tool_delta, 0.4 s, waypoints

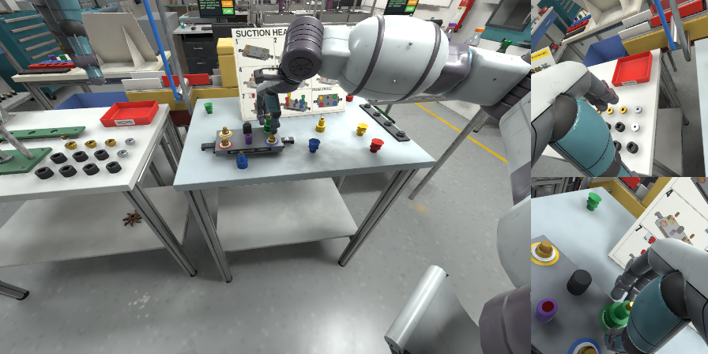R 12 318 560, 0 100 0, -39 0 92, 41, tips 20 28 153, 34 89 154, 9 88 155. L -332 110 409, 0 100 0, 62 0 -78, 119, tips 22 14 152, 30 -130 154, 6 -130 154. Base. Camera 374, 0 71 71, 100 0 0

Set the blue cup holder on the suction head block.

R503498454500500491499t500500500i500499500m500499500 L500500500 B500500500
